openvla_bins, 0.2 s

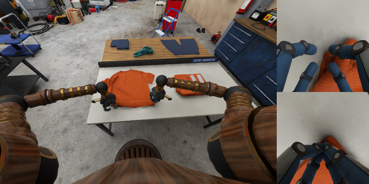R 162 82 878, 0 57 82, -99 9 -6, 0, tips 0 -10 179, 8 0 183, -1 9 181, -12 2 181. L -251 132 864, 0 57 82, -89 -37 26, 40, tips 0 30 179, 30 0 179, 0 -30 178, -30 0 178. Base. Head -5 55. Camera 836, 0 -57 -82

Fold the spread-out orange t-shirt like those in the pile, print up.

128 128 128 128 128 128 0 128 128 128 128 128 128 128 128 128 128 128 128 129 131 133 129 143 150 52 128 128 128 128 128 128 128 128 128 128 128 128 128 128 128 128 128
